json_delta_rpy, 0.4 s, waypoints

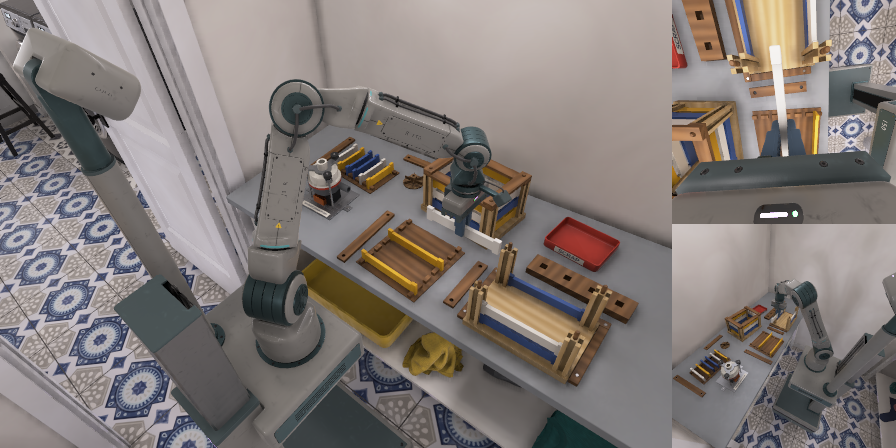R 471 -192 212, -1 0 -100, -100 4 1, 9. Base. Camera -205 -549 975, 47 55 -69, 67 -73 -13

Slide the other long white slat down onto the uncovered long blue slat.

{"arm": {"position": {"x": 48.6, "y": -144.7, "z": 3.7}, "rotation": {"roll": -0.3, "pitch": -0.1, "yaw": 1.6}, "grip": 0.00}, "base": {"forward": 0.2, "left": 0.0, "turn_left": 0.0}}
